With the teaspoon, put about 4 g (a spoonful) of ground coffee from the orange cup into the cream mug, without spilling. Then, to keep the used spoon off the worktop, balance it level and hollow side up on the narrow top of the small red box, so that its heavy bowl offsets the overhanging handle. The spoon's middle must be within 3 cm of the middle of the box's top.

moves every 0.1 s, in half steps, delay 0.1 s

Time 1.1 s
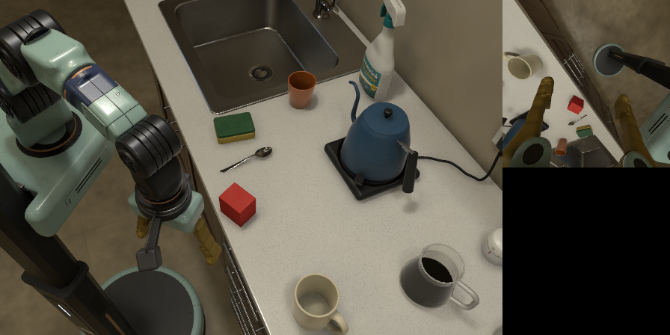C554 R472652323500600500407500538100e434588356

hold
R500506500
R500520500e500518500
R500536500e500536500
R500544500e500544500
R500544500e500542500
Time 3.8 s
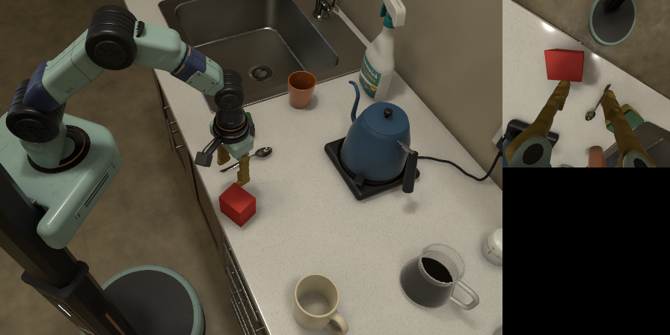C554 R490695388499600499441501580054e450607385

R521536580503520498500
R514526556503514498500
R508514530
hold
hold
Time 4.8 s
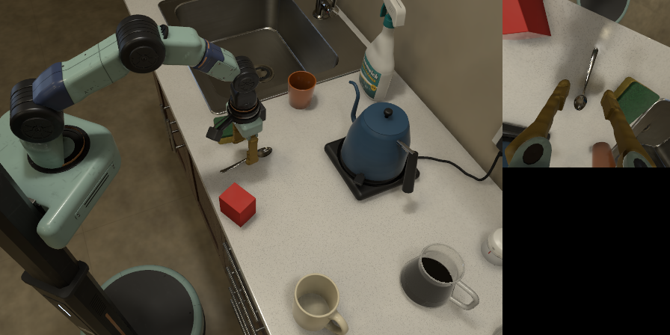C554 R495705407500600500454500589054e455618395

R503532498
R500518500
hold
hold
hold
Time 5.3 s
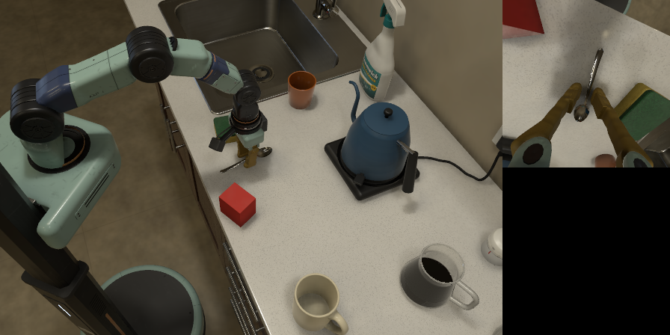C554 R496712407500600500454500589018e457623395

hold
hold
R500502500
R500506500
R500510500
R500510500
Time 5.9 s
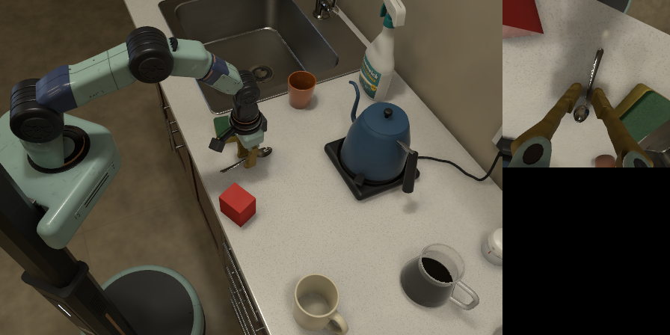C554 R496713407500600500454500589018e457623395

R500510500
R500508500
R500508500
R500508500
R500500500
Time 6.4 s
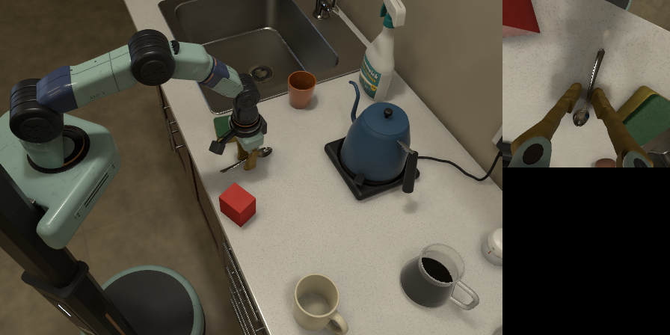C554 R496715407500600500454500589018e457625395

hold
hold
hold
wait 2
R500500500500500500491
R500500500500500500491
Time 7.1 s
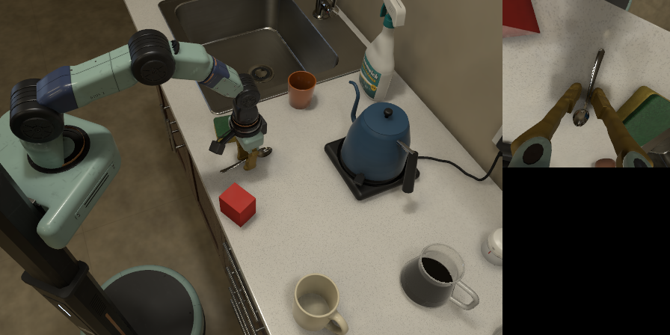C554 R496715407500600500454500589018e457625395

R500500500500500500491
hold
R500500500500500500492
hold
hold
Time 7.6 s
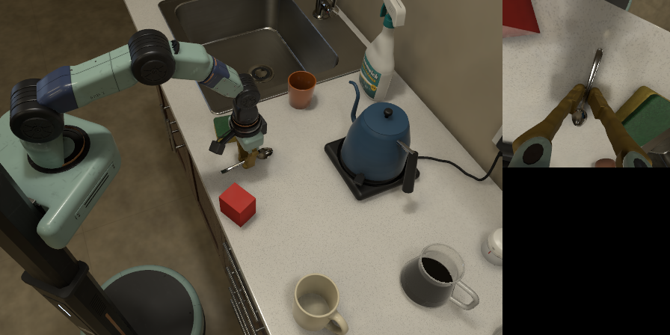C554 R496715407500600500454500589008e457625395

hold
hold
hold
hold
hold
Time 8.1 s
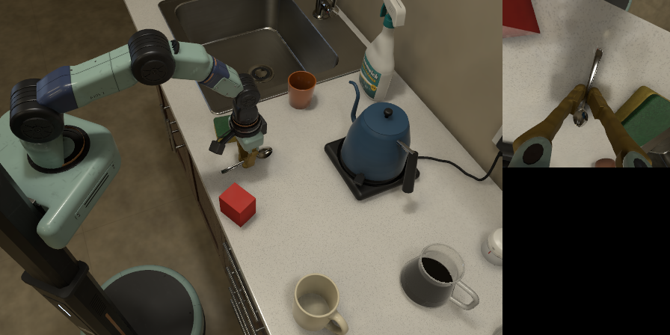C554 R496715406500600500454500589005e457625395

R498474504500502500500
R492450507
R480450514500502500500
R470462524499504503500
R463470533499506503500
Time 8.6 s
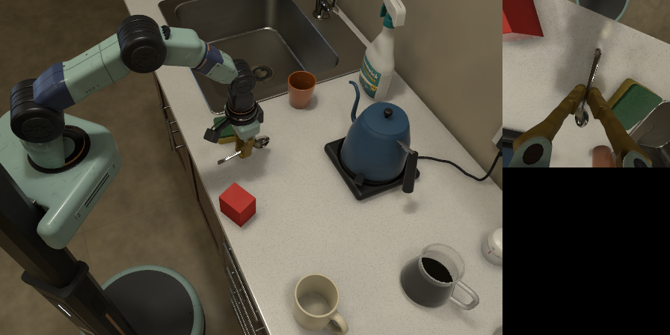C554 R494706409501600500456500590004e455618395

R459476537501506502500
R460482535500506500500
R462488531501506502500
R459492533501506502500
R453492539501506502500
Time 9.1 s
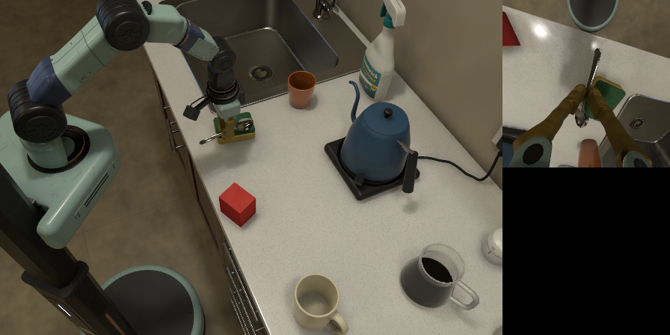C554 R483701418500600500461500592004e448610400

R457496537501506502500
R463500533501506502500
R460502535501506502500
R456504539500506500500
R457508537500506500500
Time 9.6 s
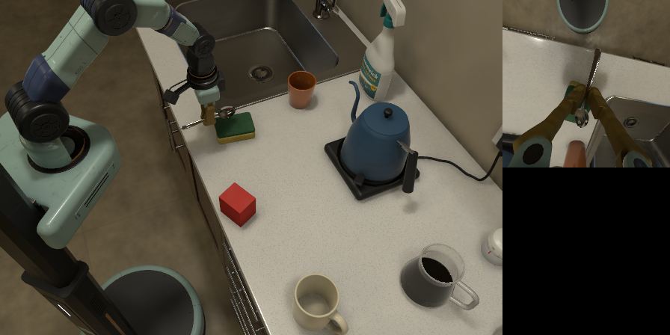C554 R472700428500600500466500594004e442607405

R462510534501506502500
R462514534501506502500
R458520536501506502500
R460526535503506501500
R466528529503506501500
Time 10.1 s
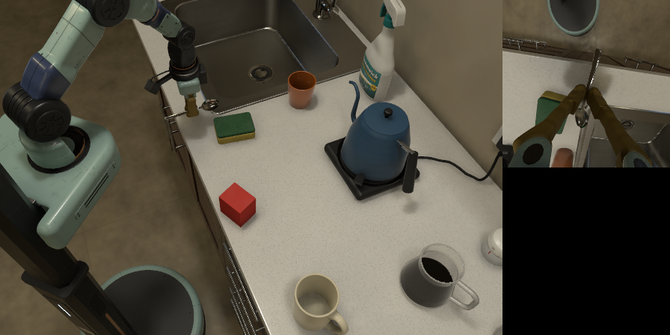C554 R461704438500600499472501596004e438608412

R477538520
R486544512
R494536506500502500500
R499522503
R500510500
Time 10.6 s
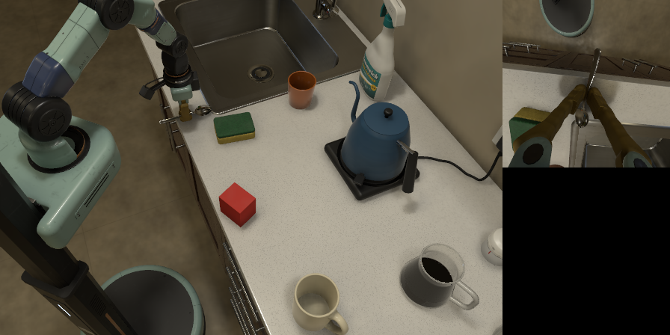C554 R457714442500600499475500597004e437614418

hold
hold
hold
R500500500500500500518
hold
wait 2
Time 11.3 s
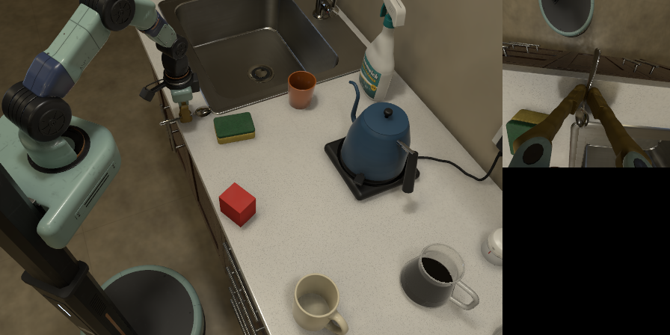C554 R457715442500600500475500597007e437615418

hold
hold
hold
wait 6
R500470500501498502500
R502442499499492503540
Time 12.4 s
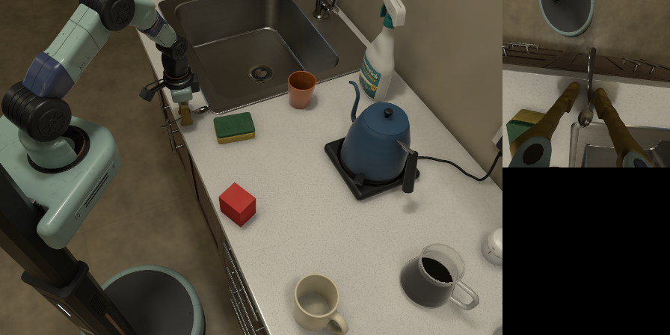C554 R457714442500600500475500597024e437615418

R504444491496472509540
R507462484493452516540
R510478481489442520540
R513492479486438520540
R518498478485436518540
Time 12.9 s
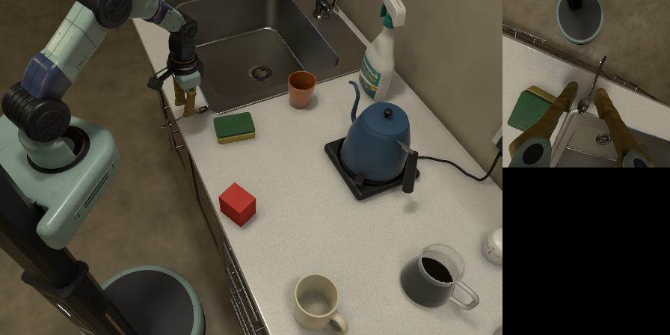C554 R458703438489599492442500581038e438611414

R519498477483438514540
R523498475482440513536
R525498476481442511500
R526498481483452507500
R525500483486462504500
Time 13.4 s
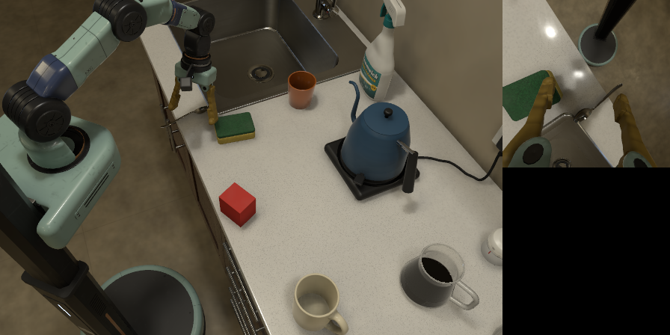C554 R464702432487594470408499538100e442620417

R531500482485456502500
R539498480480446502500
R547496482477440500500
R552496486477440497500
R550498490482448497500
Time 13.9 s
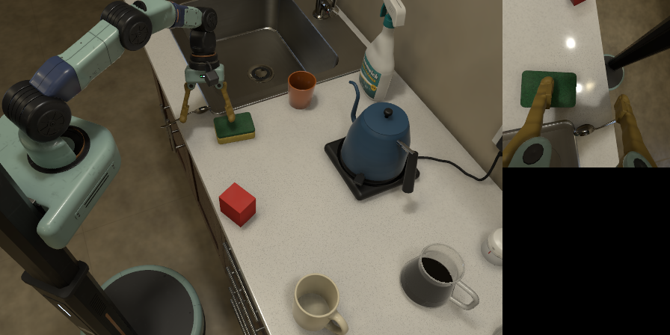C554 R474702427503587451400499492100e442628421

R544498493484456496500
R545498497484456493500
R551498500485450490500
R559496505484444488500
R563496512483440487500
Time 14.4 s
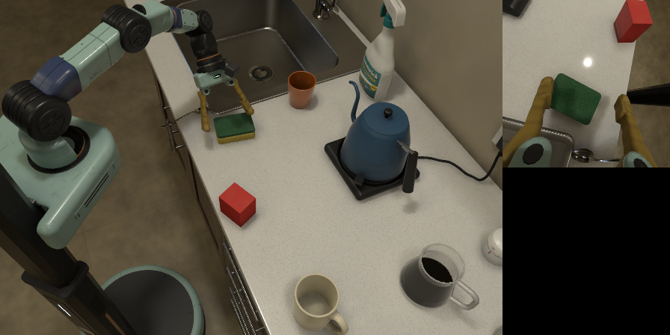C554 R487701426531578446414500449100e441631422

R561496518485442486500
R556496521488446484500
R548496523491452484500
R545496525494454485500
R546496531493448483500
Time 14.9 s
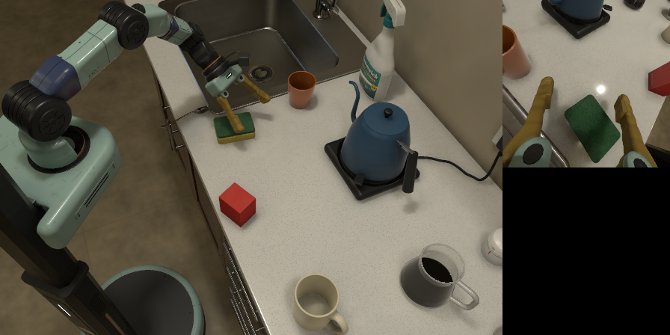C554 R502700430564566461448499414100e440629423

R548496539492442479500
R546496547496438477500
R542498552499436478500
R535498556501436478500
R529498557504438479500
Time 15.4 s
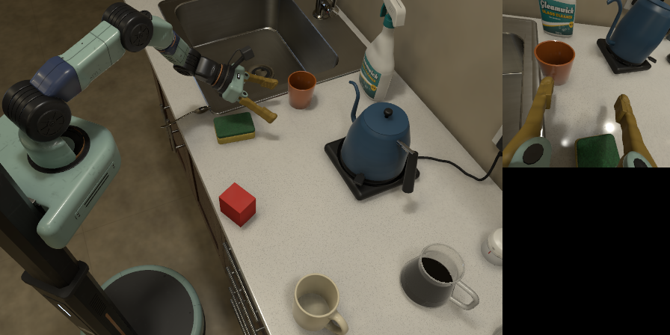C554 R515699442587549499500498400100e443629420

R523498551506446483500
R516498539506458487500
R508500521505474493500
hold
R500500500
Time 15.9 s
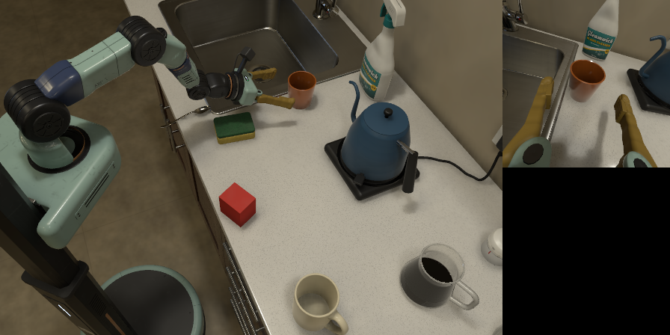C554 R519699452586537534537499407100e448633415

hold
R505502501
R520512511
R538522522501500502500
R547524526
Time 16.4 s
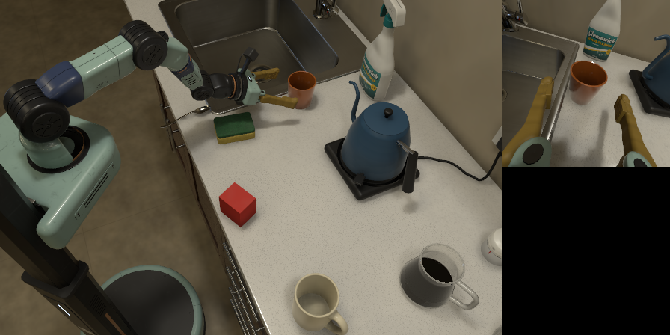C554 R522700453586537534537499407100e449635415

R549518525
R546512520
R537508516
R521502509502498499500
hold
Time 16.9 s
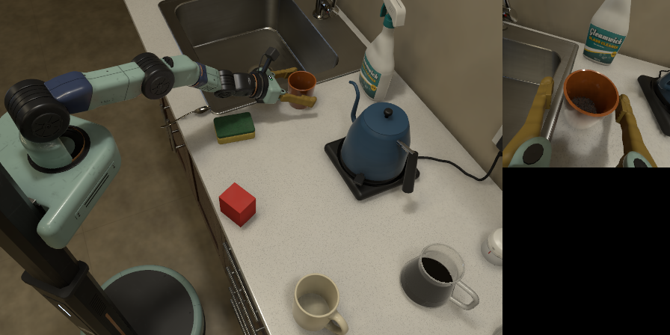C554 R534704459586538534537500407100e450652413

R501500502
R499500503500500500460
R499500503500500500460
R500500500501500502460
hold
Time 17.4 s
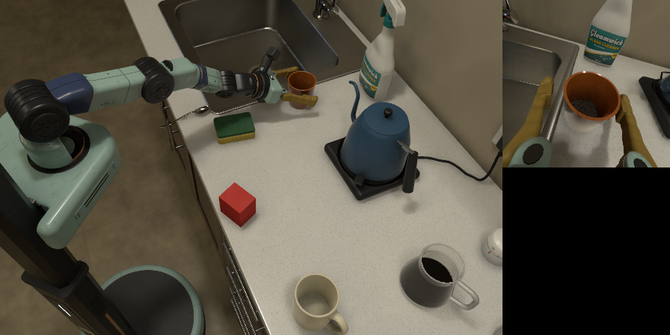C554 R534704459586537535537500407098e450654413

R500500500500500500466
R500500500
hold
hold
hold
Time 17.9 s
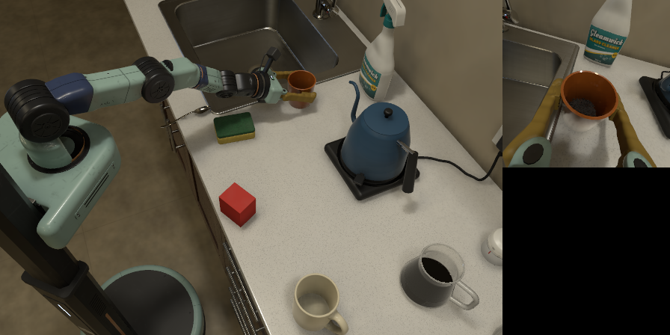C554 R534704459586538535537501407070e450654413

R496478498498500504500
R489460493495502507500
R471462482490504519500
R455474470486504531500
R450486466486504536500
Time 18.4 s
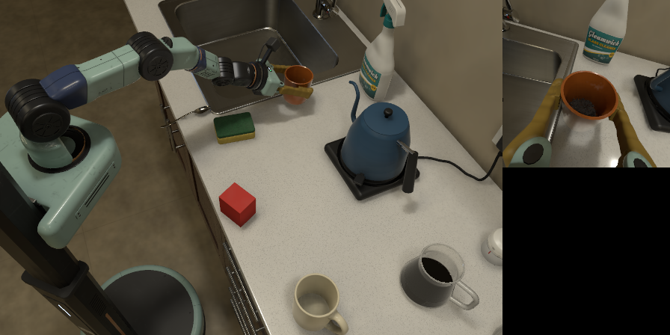C554 R530698457582548531536500407070e451640414

R453494467486506536500
R458498471486506531500
R464498477490502527500
R466500478491502524500
R466500478492504526500
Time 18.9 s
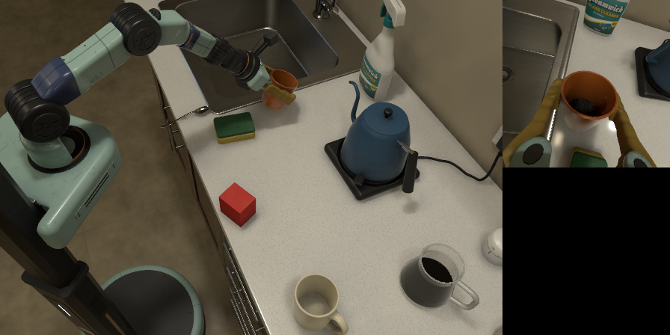C554 R519697449566572522533500405070e448623412

R461500476489504529500
R455498475490502531500
R451498471490502534500
R447498468488504539500
R444498468487504542500
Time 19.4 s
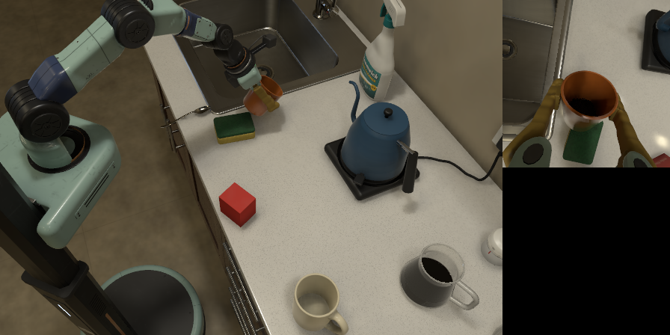C554 R508696442544589513529499404070e447617409

R442498467487504542500
R442498467487504542500
R443496466488504544500
R443494466488504544500
R443494466487504542500
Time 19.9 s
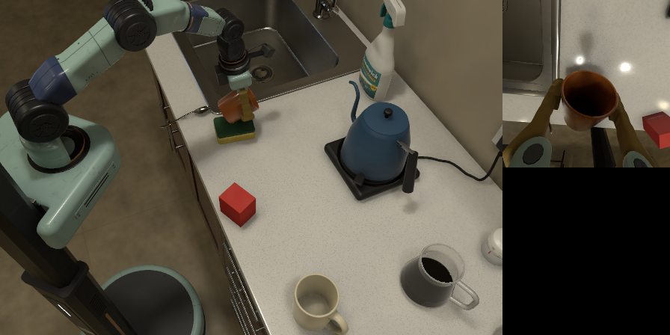C554 R493696434508600502526500403070e448617407

R442494464487506542500
R441494465488506544500
R444494468489504541500
R453494471491504536500
R467496480494502526500
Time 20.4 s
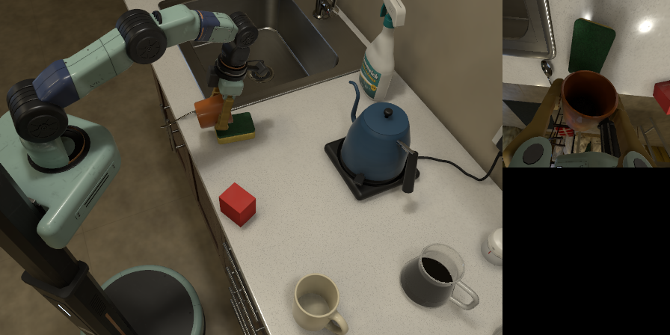C554 R478694425471596493522499402070e452622406

R485498490
hold
hold
hold
hold
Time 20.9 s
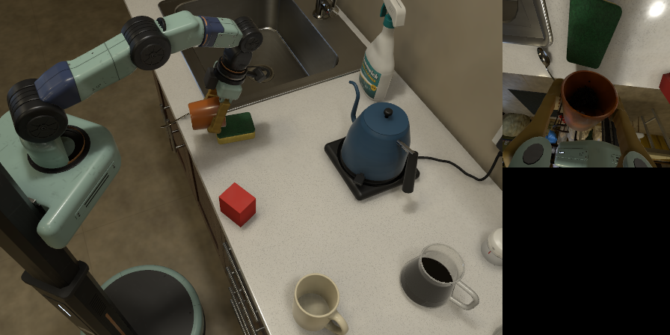C554 R475694423463593492521500402070e454625405

hold
R519502512504502484500
R537506525508502465500
R548506530510500457500
R550504531511500455500
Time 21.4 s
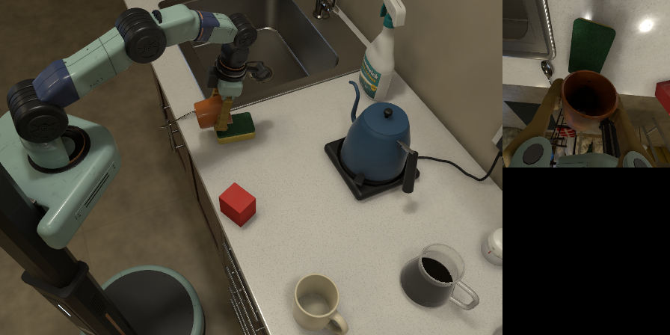C554 R480695427478598495520500402070e452622406

R553502532511500455500
R555502531511500455500
R555502531511500455500
R553502532512500454500
R552500530510500453500
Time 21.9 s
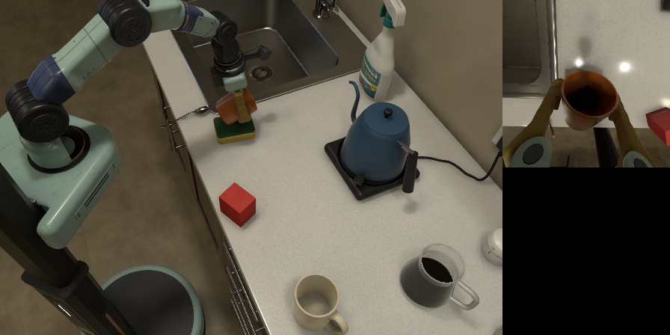C554 R495696435519598504520500402070e447614407

R552498530511500455500
R545498530511500459500
R537500525509500464500
R536500523509500467500
R536500523507500468500
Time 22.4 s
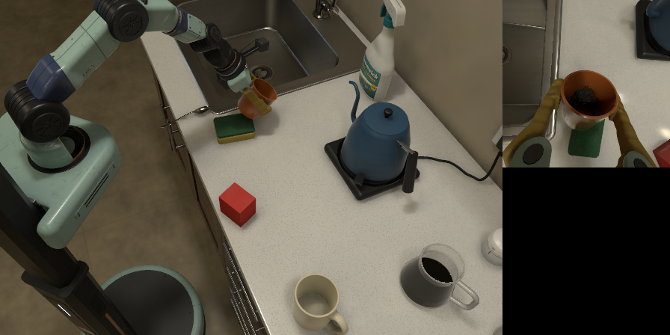C554 R507697441554584511520500402070e445614410

R535498524507498468500
R537498525508498465500
R542498529510500462500
R549500532512500456500
R550502534512498454500
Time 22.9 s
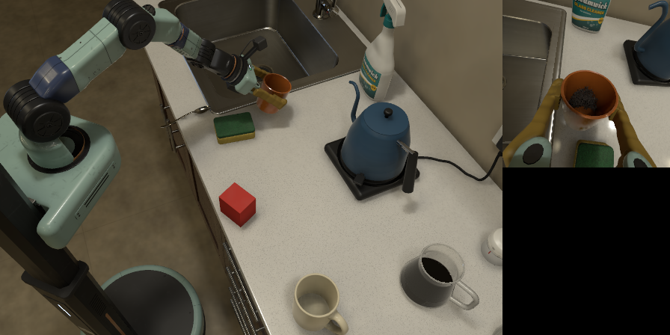C554 R517697448577562515520499402070e446622415

R543510531513498458500
R529522522508498470500
R516530512504500484500
R506524503502500492500
R500514500
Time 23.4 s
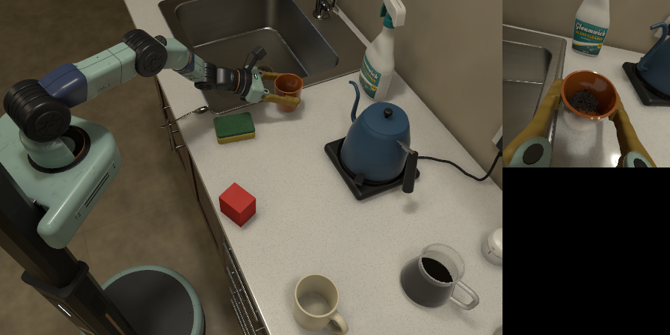C554 R526703453590539519520500402070e447642418

R499506498
hold
hold
hold
hold
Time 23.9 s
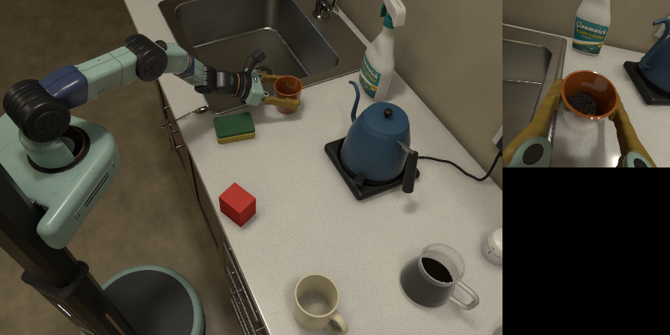C554 R526704453591538519521500402070e447645418

hold
hold
hold
hold
hold
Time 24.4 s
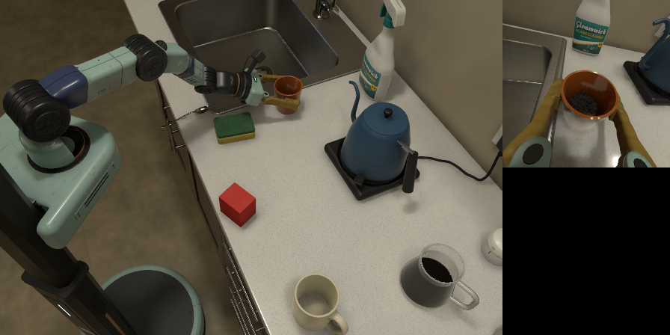C554 R526704453591538519521501402070e447645418

hold
R500500500500500500530
hold
hold
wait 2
R500500500
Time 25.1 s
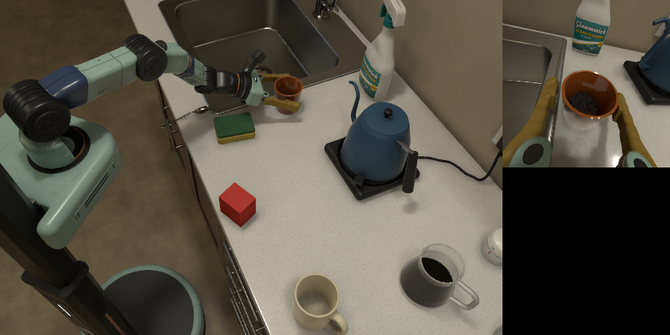C554 R526704453591538519521501402098e447645418

hold
hold
R475490493
R446482487500500500460
R425478483499500498460
R413482481500498496460
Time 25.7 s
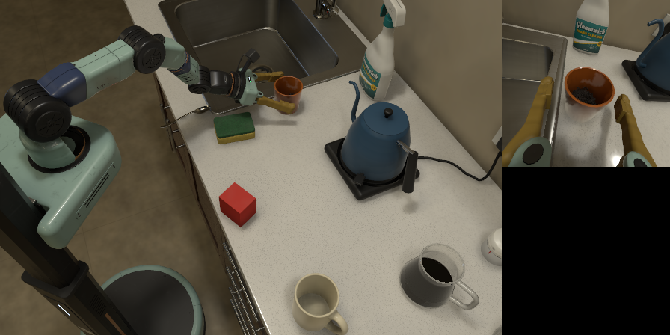C554 R520702452591538519521501402100e446639419

R402492478501498495500
R394504476502498492460
R387512476501498490469
R384516475502496487500
R384518475504496486500
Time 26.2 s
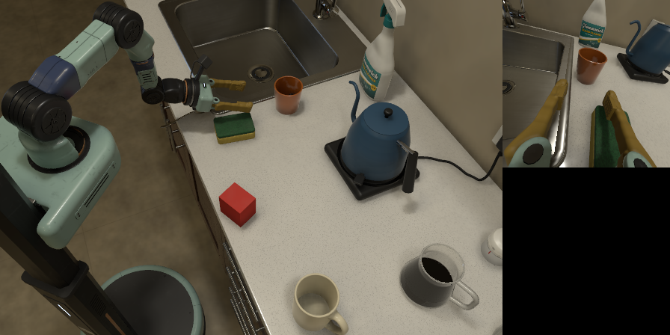C554 R493701446592532522523500403060e435632427

R381520474503496489500
R381520474503496489500
R384518475502494487500
R390518474502496487500
R398516476503496489500
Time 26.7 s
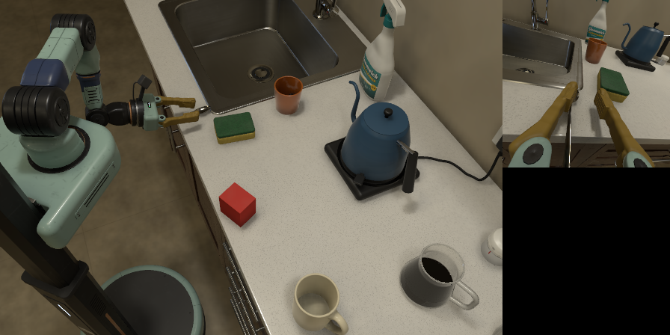C554 R461706440594521528529500404030e406644435

R420514482503498494500
R446510487502500496500
R474506492
R494504497500500500500
hold
